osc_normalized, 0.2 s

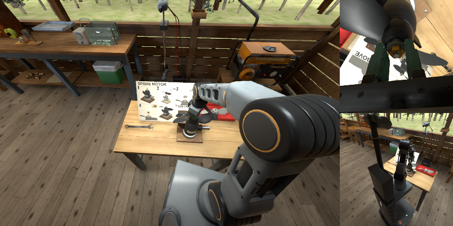R 412 163 228, 1 1 -100, -93 36 0, 27. Base. Head 17 53. Camera 11 188 752, 57 18 -80, 29 -96 0

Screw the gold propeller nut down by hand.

[0.000, 0.000, 0.000, -0.012, 0.000, 0.696, 0.44, 0.000, 0.000, 0.000, 0.000, 0.000]
